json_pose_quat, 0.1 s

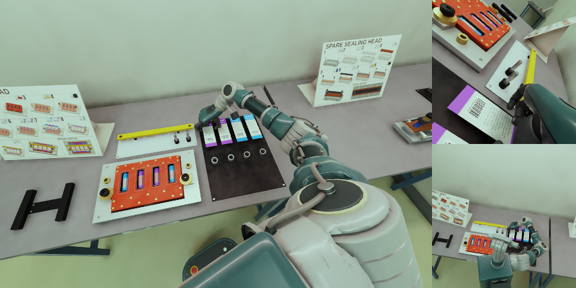R 568 -258 908, 1 3 -100, 30 95 3, 34, tips 15 13 110, 15 81 111, 6 43 74, -10 40 66, -21 39 60. Base. Head -30 56. Camera 116 -40 1541, 48 -28 -83, -50 -87 0
{"arm": {"position": [0.568, -0.258, 0.908], "rotation": [0.002, 0.150, 0.989, 0.014], "gripper": 0.034, "thumb": [0.015, 0.013, 0.110], "index": [0.015, 0.081, 0.111], "middle": [0.006, 0.043, 0.074], "ring": [-0.010, 0.040, 0.066], "little": [-0.021, 0.039, 0.060]}, "base": [0.000, 0.000, 0.000], "head": [-0.521, 0.979]}

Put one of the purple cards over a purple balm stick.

{"arm": {"position": [0.567, -0.256, 0.897], "middle": [0.007, 0.043, 0.074]}, "head": [-0.518, 0.977]}
